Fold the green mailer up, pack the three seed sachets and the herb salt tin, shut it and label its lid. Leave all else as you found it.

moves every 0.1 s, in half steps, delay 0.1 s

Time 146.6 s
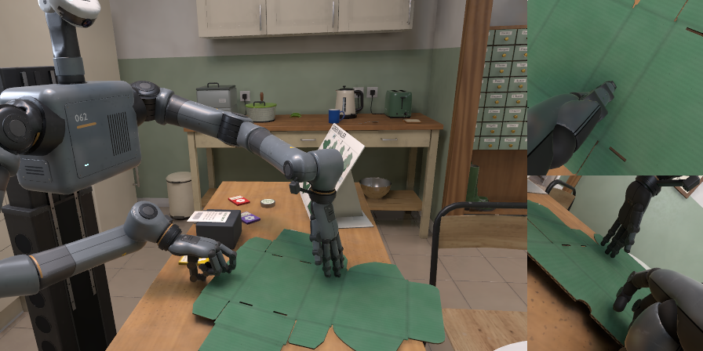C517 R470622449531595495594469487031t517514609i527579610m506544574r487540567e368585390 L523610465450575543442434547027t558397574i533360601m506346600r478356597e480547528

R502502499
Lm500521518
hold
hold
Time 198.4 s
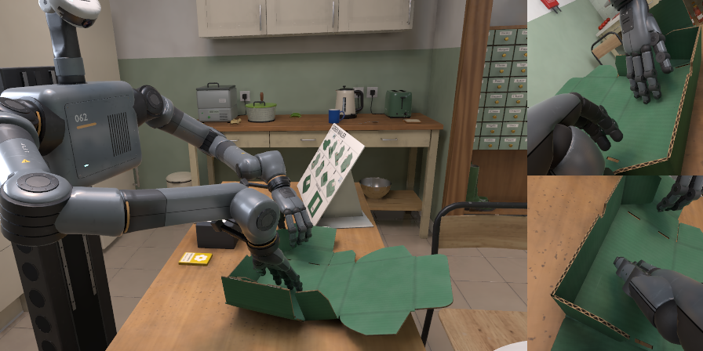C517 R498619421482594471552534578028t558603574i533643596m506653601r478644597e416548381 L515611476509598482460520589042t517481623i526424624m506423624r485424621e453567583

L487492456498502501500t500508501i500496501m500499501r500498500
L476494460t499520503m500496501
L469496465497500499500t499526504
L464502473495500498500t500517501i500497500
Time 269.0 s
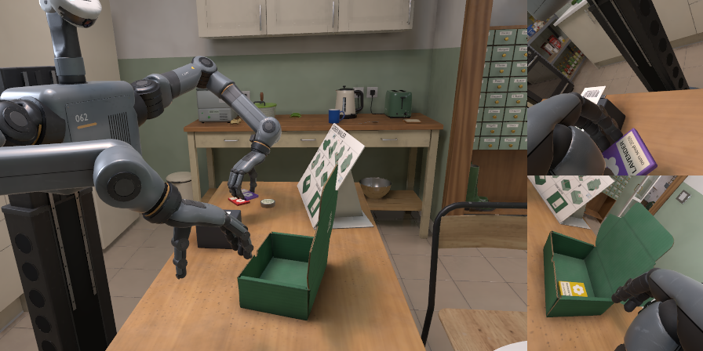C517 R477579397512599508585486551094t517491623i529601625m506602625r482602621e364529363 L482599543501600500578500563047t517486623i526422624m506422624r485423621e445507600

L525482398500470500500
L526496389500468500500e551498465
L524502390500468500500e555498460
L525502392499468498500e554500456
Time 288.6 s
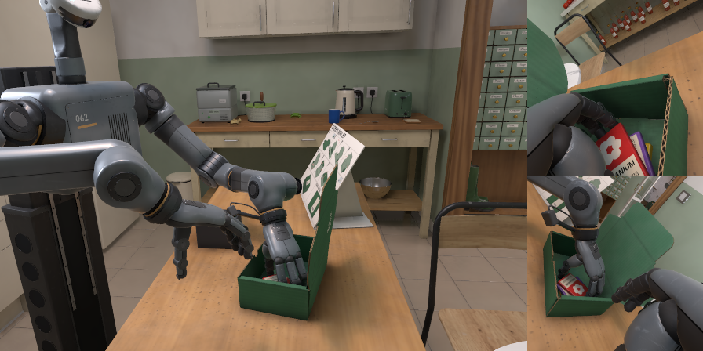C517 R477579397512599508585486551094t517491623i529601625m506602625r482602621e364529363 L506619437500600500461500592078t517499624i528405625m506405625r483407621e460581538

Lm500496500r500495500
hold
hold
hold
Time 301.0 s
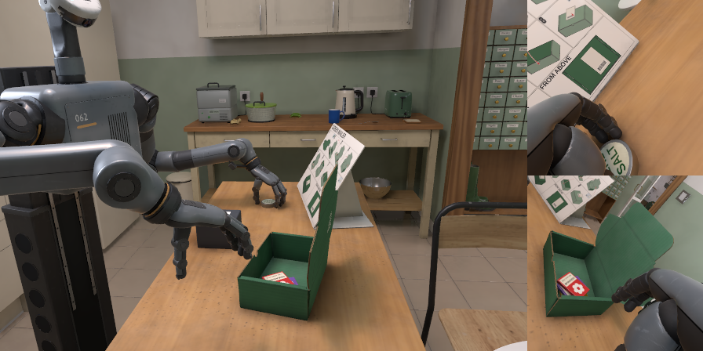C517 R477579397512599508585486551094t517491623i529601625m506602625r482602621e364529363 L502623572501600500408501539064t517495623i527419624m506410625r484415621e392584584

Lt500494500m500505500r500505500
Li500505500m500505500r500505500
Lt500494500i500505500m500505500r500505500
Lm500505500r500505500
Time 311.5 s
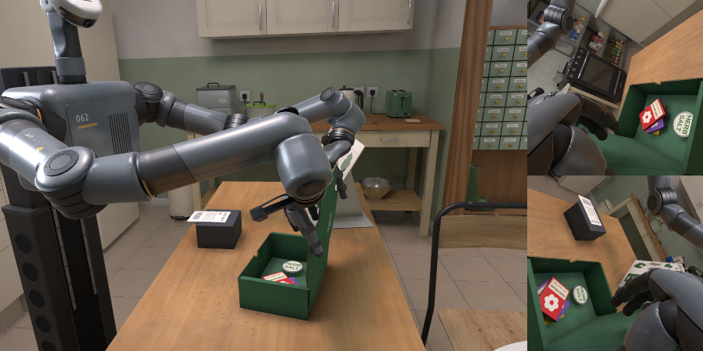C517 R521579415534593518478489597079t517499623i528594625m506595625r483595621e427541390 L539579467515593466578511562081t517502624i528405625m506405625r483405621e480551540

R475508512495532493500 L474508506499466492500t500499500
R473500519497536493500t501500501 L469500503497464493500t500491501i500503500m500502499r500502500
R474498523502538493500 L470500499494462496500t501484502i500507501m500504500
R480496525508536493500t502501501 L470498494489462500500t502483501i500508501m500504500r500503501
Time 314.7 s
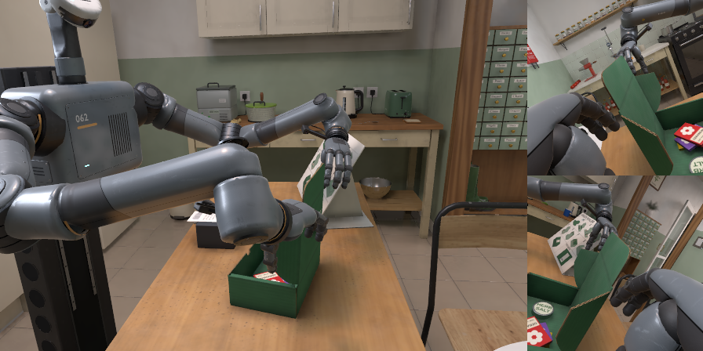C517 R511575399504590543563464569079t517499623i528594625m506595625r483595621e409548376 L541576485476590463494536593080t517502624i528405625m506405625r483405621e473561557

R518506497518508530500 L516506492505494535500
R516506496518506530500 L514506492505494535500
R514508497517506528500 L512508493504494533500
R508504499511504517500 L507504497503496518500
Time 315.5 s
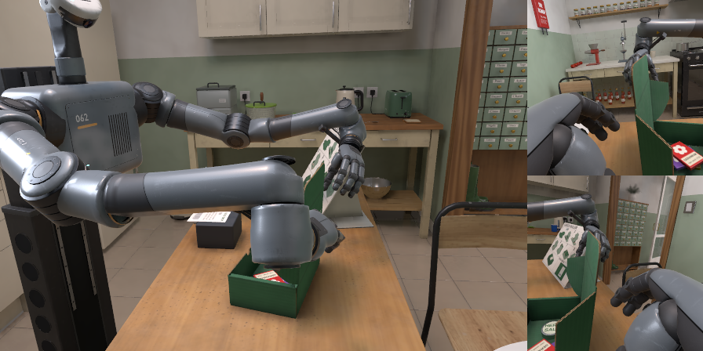C517 R515577399484580558576472559079t517499623i528594625m506595625r483595621e424542386 L544578483451580464478528593080t517502624i528405625m506405625r483405621e479551545

R502502499
hold
hold
hold
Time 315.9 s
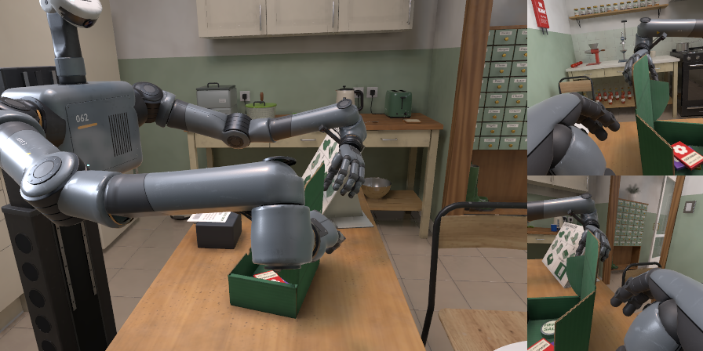C517 R515577399484580558576472559079t517499623i528594625m506595625r483595621e424542386 L544578483451580465478528593080t517502624i528405625m506405625r483405621e479551545

hold
hold
R505510530503498507500 L487510473502504506500
R510518560503498514500 L474516444504506511500
R513522572503498514500e515510518 L469520430506508515500
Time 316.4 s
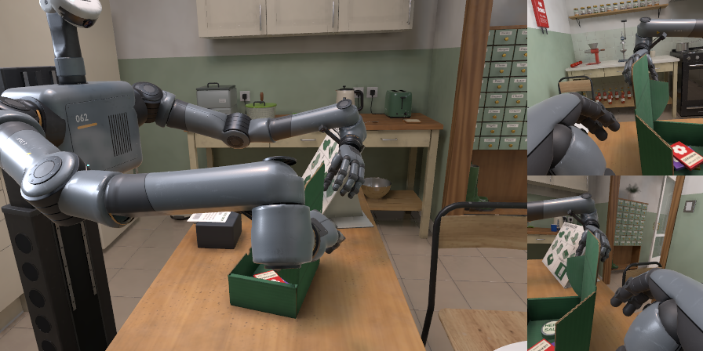C517 R515578402482579559576473559079t517499623i528594625m506595625r483595621e425543387 L543578481450579465478527594080t517502624i528405625m506405625r483405621e479551543

R511522567504498511500e508510516 L469518435504506511500
R499514552501504497500 L466512455500498500500
R481508539495510487500 L463506482495492487500
R467500532492516479500 L456500498492486479500e456574581
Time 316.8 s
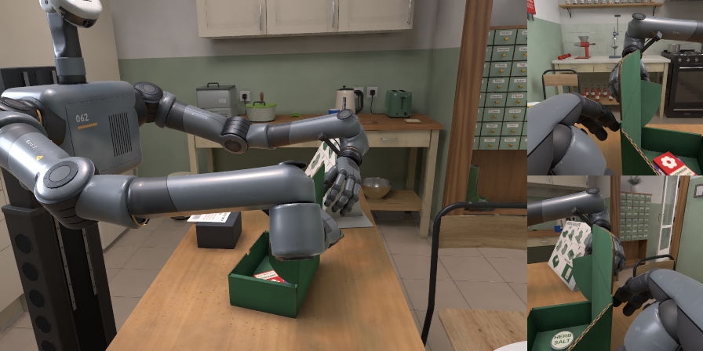C517 R517582415477577560577477559079t517499623i528594625m506595625r483595621e425547389 L536582468443576469479523595080t517502624i528405625m506405625r483405621e478555538

R465498533493520477500 L452498499490482478500
R475500535497520482500 L458500490490480485500t500499500
R489502538500518489500 L468502478493480492500
R494506539498510488500t500501501e469506486 L471504475495488491500
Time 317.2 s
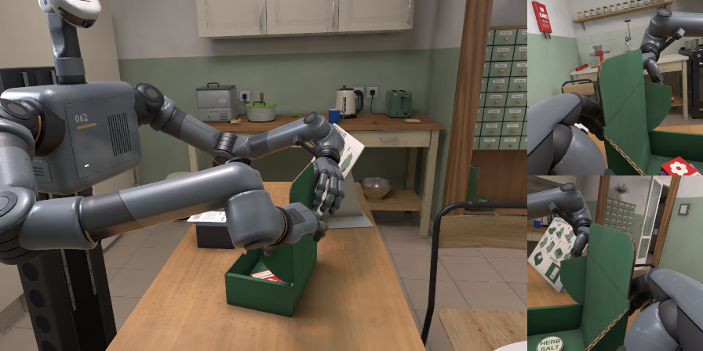C517 R512582422497581558581468550080t517498623i528595625m506595625r483595621e407554377 L527582466459581458472532590081t516503624i528405625m506405625r483405621e468569553

R486508537495502481500 L467508481491498482500
R477510530492498473500 L463512493489502472500t501497500
R468512523487498466500 L463514504487502466500
R468516517486500465500t501503500 L466516511487500466500
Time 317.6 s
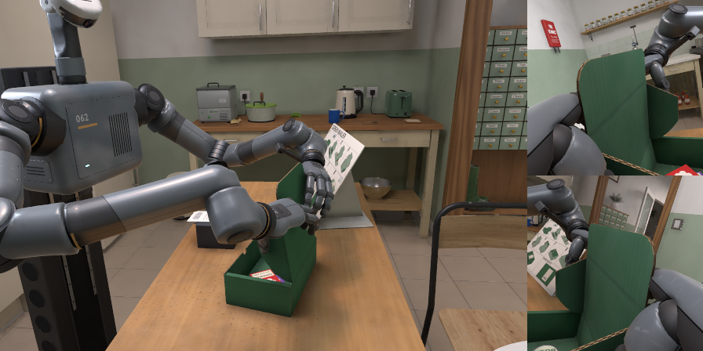C517 R509584429510583555578459548081t516497624i528595625m506595625r483595621e399556375 L521584462472583452472541587082t516503623i528405625m506405625r483405621e461576558

R467520515488500464500 L468520512486500465500t501497501
R470524511486498465500 L470522511486500465500t501497501
R472526511486498465500 L472526511486500465500
R471528509486500463500t500503501e449524502 L473528513486500465500
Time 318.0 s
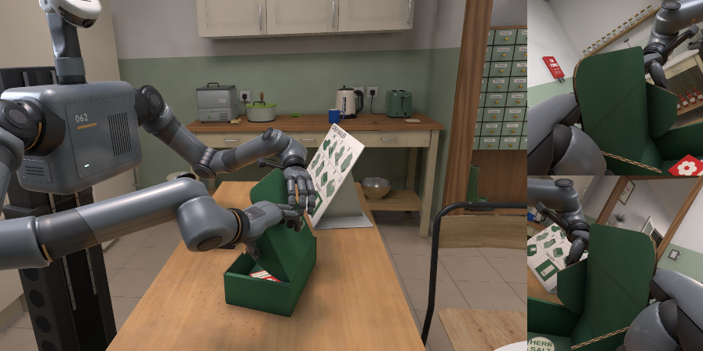C517 R503588432532583547565445553081t517498623i528595624m506595625r483595621e388561373 L515588464494583444485555582080t517502623i528405625m506405625r483405621e449583565

R472532506486500463500i500499501 L475530514486500465500t500497500
R472528500481500473500 L479526517496502467500
R474524493473498487500 L482522520511502472500t500498500
R475520490466498496500t501500500i500499501 L487516522523502476500
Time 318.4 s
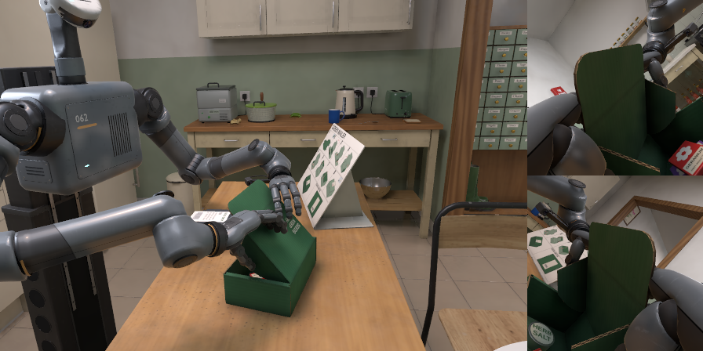C517 R498593433552577537550437559081t517499624i528598625m506595625r483595621e377565373 L510593467515577438501563578079t517501624i528405625m506405625r483405621e437589569

R476516488464498501500t500505501i500495501m500498500r500495500 L490514523528502478500
R476516488463498504500t500511501i499491501m500496500 L490514523531502480500t500501500i500502500
R479516489461498504500t500519501i499486502m500494500 L489516521533504479500
R482518492461496504500t500511500i499490501m500497500r500503500 L489516517533504479500t500502500
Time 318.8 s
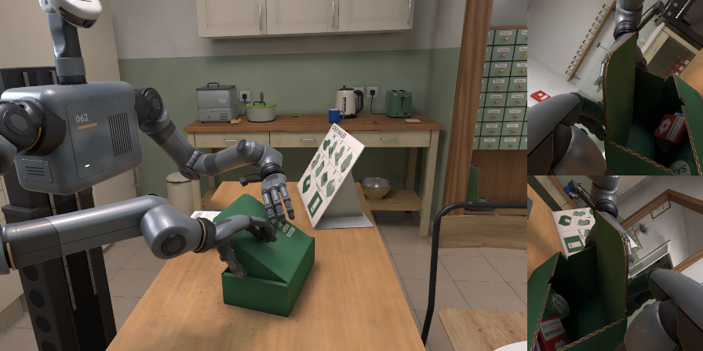C517 R492597430552583517549454574076t517503625i528597625m506593625r483592621e374559370 L508597473528584453512546588078t517500624i528404625m506405625r483405621e436586575

R487520494461496504500t500490498i500500499m500504500 L492516514530504478500
R490520497462494506500i500503499m500505500 L495518508530506478500
R493518498464494505500t500486499i500503499 L493518505531506480500
R497496493484498502500 L502494506514502492500i500499500
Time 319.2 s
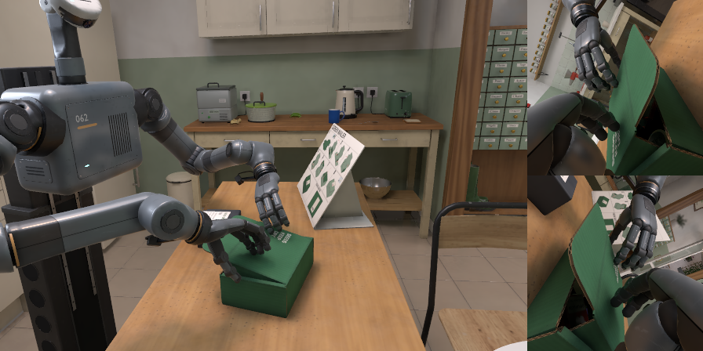C517 R489600428549587494547479585073t517505624i528595624m506594625r483594621e376560370 L507601477541587472520521595080t517501624i528406625m506405625r483405621e438582578

R501462480515502499500 L515460511488498509500
R505434468533504496500 L524434519473496519500
R505422462535504495500i500499500 L527422526469494520500e502494506
R503414458533504496500 L529414532471494520500e507494502
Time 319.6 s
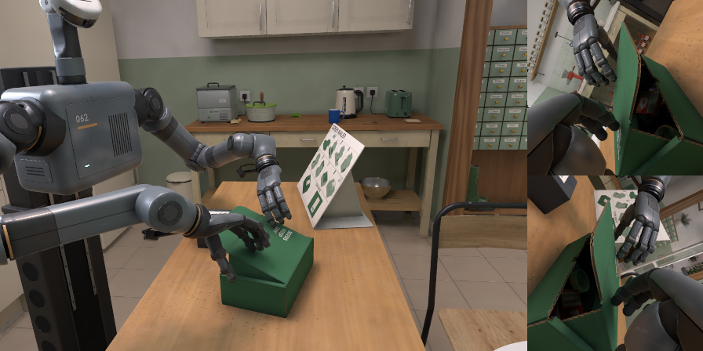C517 R489594424550587498548475584080t517498624i528596624m506595625r483594621e374555368 L509594479539587470519525595080t517502624i528405625m506405625r483405621e440580580

R502406454529504497500 L533408535475496518500
R499426475522512502500 L541438508491502516500
R497460503516524509500 L552486467513510517500
R497480520511530513500 L560514443526514518500
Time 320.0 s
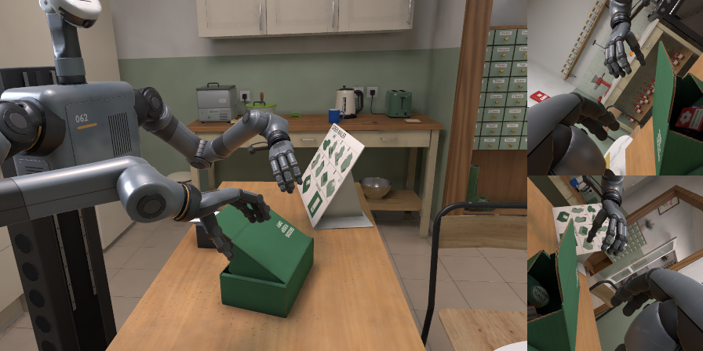C517 R489576417551585513551458575080t517498624i528595624m506595625r483594621e369543364 L516577484528586457513541590080t517502624i528405625m506405625r483405621e445577579

R499484524509532514500 L559522437530514516500
R495482526511532513500 L557522435530514516500
R493480526511534513500 L555522438530514516500
R495480526509534512500 L555522438527512515500
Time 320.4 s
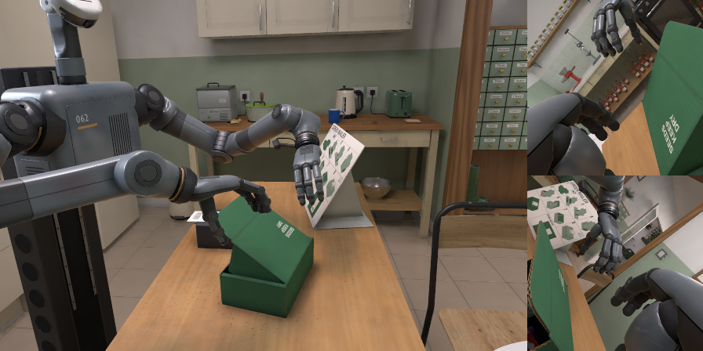C517 R488572422545589509571458557080t517498624i528595624m506595625r483594621e369547365 L528582471512596473519524595080t517502624i528405625m506405625r483405621e466567563

R497480525509534512500 L557522437527512515500
R498480522511532513500 L541516456521510511500
R496482523511532513500 L516506481
R495480526509532512500
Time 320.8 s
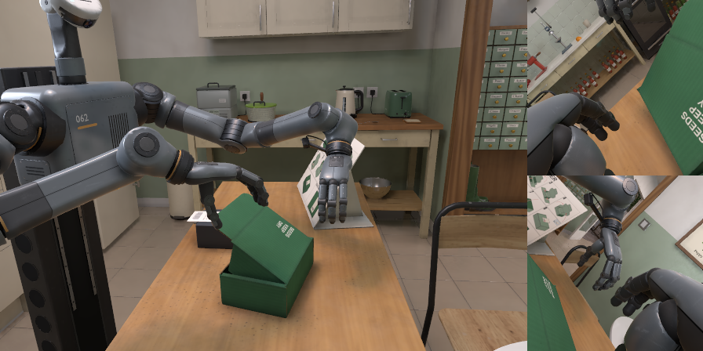C517 R487568427538592505586463535080t517498624i528595624m506595625r483594621e374556368 L539586460499600492526508596080t517502624i528405625m506405625r483405621e479553539

R494478528509532512500
R496484519507522508500
hold
R500500500
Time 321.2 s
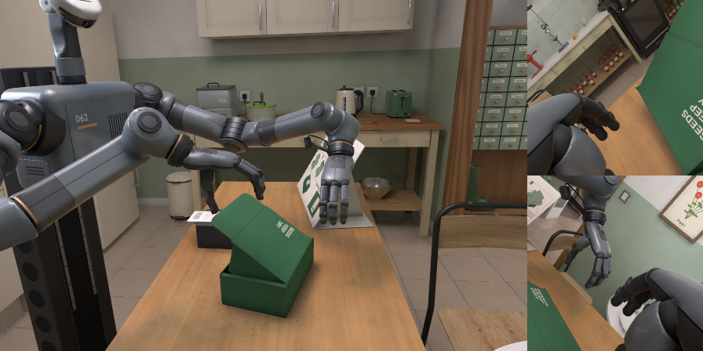C517 R486564432531595504594468513080t517498624i528595624m506595625r483594621e383560371 L539586460499600492526508596080t517502624i528405625m506405625r483405621e479553538

hold
hold
hold
hold
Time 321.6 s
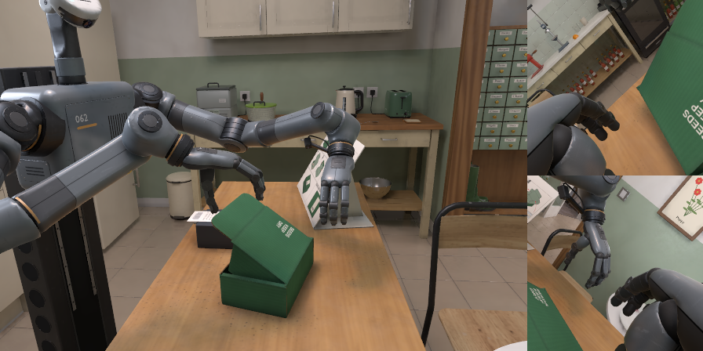C517 R486564432531595505594468512080t517498624i528595624m506595625r483594621e383560371 L539586460499600492526508596080t517502624i528405625m506405625r483405621e479553538

R500502500
hold
hold
R514508535t500499500i500501501m500502500r500502500 L493508498508494499500t500501500m500499500r500499500
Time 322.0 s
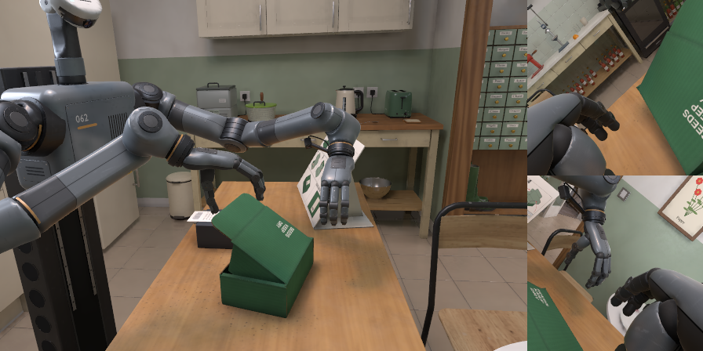C517 R486564432531595505594468512080t517498624i528595624m506595625r483594621e383560371 L539586460499600492526508596080t517502624i528405625m506405625r483405621e479553538

R529514570499502498500t500493499i501506500m500507500r499507500 L488518496519486499500t500507500i501494500m500493500r499493500
R537518584t500491499i501508500m500510500r499507500 L486524497523482500500t500511498i501492500m500488500r499489500
R536518583501502497500t500492499i501507499r499507500 L487522499522482500500r499490500
R534516583500500496500r500505500 L486522497521484498500i501495499
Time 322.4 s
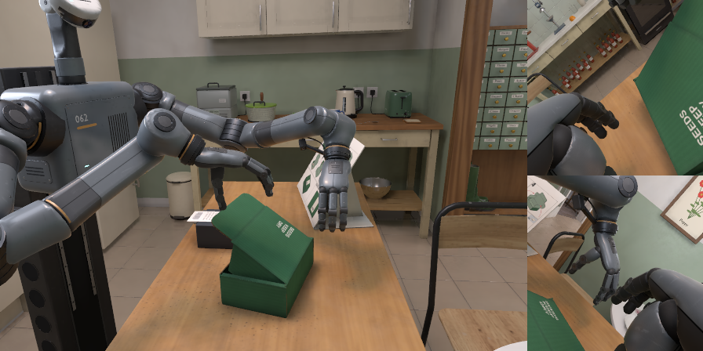C517 R491567443532595504594468512091t517493623i529601625m506601625r483600621e395565377 L537589460500600503518497598092t517508623i529399625m506399625r483399621e479554539

R529516577500500496500 L485522495523484498500
R509526550500500496500e523514527 L485520495523484500500
R486536525502500495500 L486522497523482500500
R474540510502500495500 L485522495523482498500
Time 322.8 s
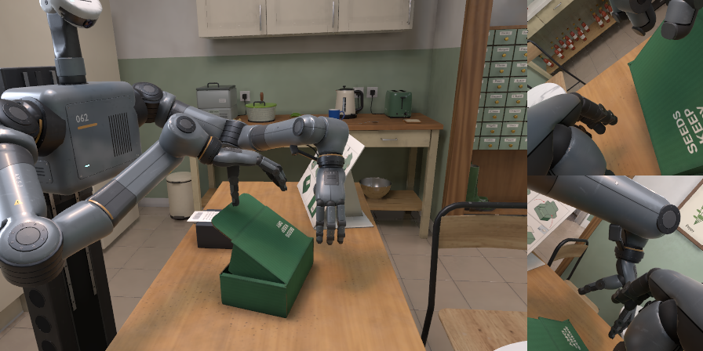C517 R496571459534594504593466511096t517489622i529601625m506605625r482605621e406569386 L534594460499598520506480598096t517512622i529394624m506393625r482393621e478555537

R473540508502500495500 L483520494521484498500
R475540507500500496500 L485520495521484498500
R476542509500500496500 L488524496519484499500
R481542507500500494500t501499500 L485524484508492499500
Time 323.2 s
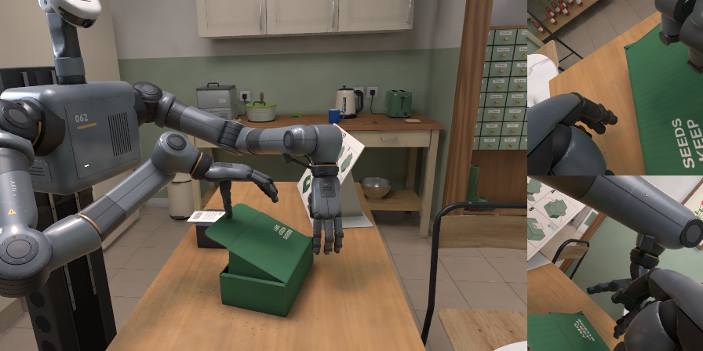C517 R491580461538593505592462511096t517490623i529601625m506605625r482605621e399574387 L531598459496593536493464593096t517513622i529394624m506393625r482393621e478555534

R484540504502500493500 L480522471493500498500
R486538503502500493500 L479520467487504499500
R489538504501500491500 L480520469487504499500
R489538504501500491500e470512501 L483518472489504498500
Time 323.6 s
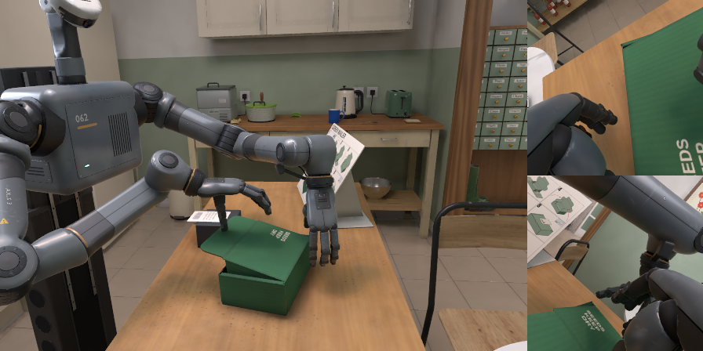C517 R488589462542591505590457510096t517489623i529601625m506605625r482605621e391578387 L527603454496594535490465593096t517513622i529394624m506393625r482393621e477558532

R488536502500500494500t500499500e473510502 L485514478491504499500
R494522502500500496500e482506503 L491506486
R498508501t500498499e492502501 L496502495498502501500
hold
